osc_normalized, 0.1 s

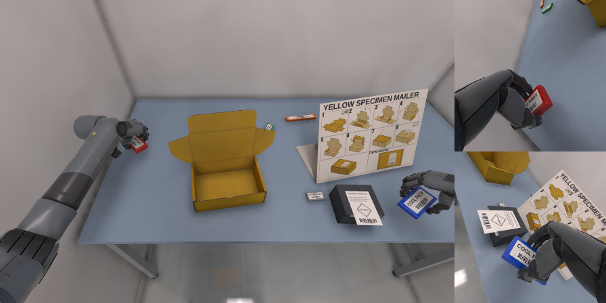R 431 -562 909, 0 -1 -100, 83 56 -1, 53, tips 17 8 124, 26 78 125, 6 78 125, -15 78 121. L 691 349 880, 25 24 -94, -75 66 -3, 45, tips 17 -13 124, 26 -74 125, 6 -75 124, -15 -71 121. Base. Head 0 50. Camera 128 0 1494, 64 0 -77, 0 -100 0

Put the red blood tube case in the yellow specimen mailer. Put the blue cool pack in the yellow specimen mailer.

[-0.023, 0.145, 0.018, 0.001, -0.001, 0.061, 0.21, 0.000, 0.000, 0.000, 0.000, 0.000, 0.000, 0.000, 0.000, 0.000, 0.000, 0.000, 0.000, -0.073, -0.028, 0.016, 0.000, 0.000, 0.000, 0.37, 0.000, 0.000, 0.000, 0.000, 0.000, 0.000, 0.000, 0.000, 0.000, 0.000, 0.000, 0.000, 0.000, 0.000, 0.000, 0.000, 0.000]
